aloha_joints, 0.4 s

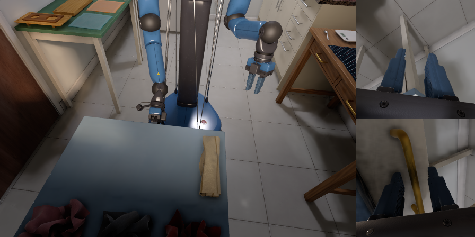R joints -18 2 58 -91 -16 10, 569 -117 32, 88 1 -47, -47 0 -88, 36. L joints 16 -15 127 4 -97 -60, 377 286 197, 26 0 -97, 68 71 19, 30. Torso joints 705. Base. Camera 1036 30 727, -65 -6 -76, -12 99 3
[0.287, -0.264, 2.218, 0.074, -1.700, -1.055, 0.32, -0.322, 0.039, 1.013, -1.586, -0.276, 0.168, 0.38, 0.705, 0.000, 0.000, 0.000]

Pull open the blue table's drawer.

[0.287, -0.264, 2.218, 0.074, -1.700, -1.055, 0.32, -0.322, 0.039, 1.013, -1.586, -0.276, 0.168, 0.22, 0.705, 0.000, 0.000, 0.000]
